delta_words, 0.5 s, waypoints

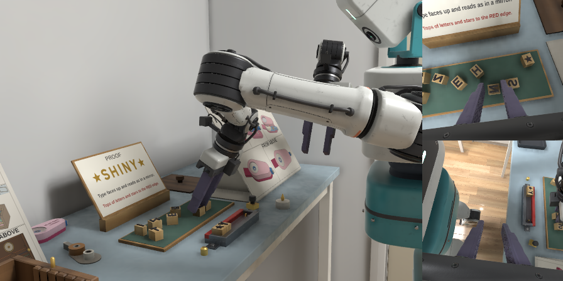R 244 211 1033, -24 87 -44, -88 0 48, 40. L -42 353 1064, -42 87 24, 50 0 87, 36. Base. Camera 391, 0 18 98, 100 3 0

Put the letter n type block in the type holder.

R right 0 L right 0 tipaway 0 close 36 B500500500
